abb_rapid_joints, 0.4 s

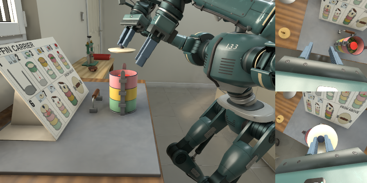R joints 111 33 -77 95 -95 88 46, 532 -92 271, 53 18 -83, 31 -95 -1, 23. L joints 112 40 -83 89 -89 86 32, 558 167 255, 47 -16 -87, -33 -94 0, 55. Torso joints 250. Base. Camera 754 647 349, -35 -87 -34, -93 36 4
T_ROB_R: MoveAbsJ [110.7,32.6,-76.9,95.1,-94.6,88.3,46.1], vmax, fine, tool0;
T_ROB_R: g_MoveTo 22.5;
T_ROB_L: MoveAbsJ [112.3,39.9,-83.0,89.2,-88.6,86.1,32.0], vmax, fine, tool0;
T_ROB_L: g_MoveTo 54.5;
Set_torso [250.2];
Set_base [0.0,0.0,0.0];

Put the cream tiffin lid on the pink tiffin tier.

T_ROB_R: MoveAbsJ [106.8,27.4,-78.0,101.9,-97.5,84.1,51.9], vmax, fine, tool0;
T_ROB_R: g_MoveTo 0.0;
Set_base [-0.1,0.1,0.0];
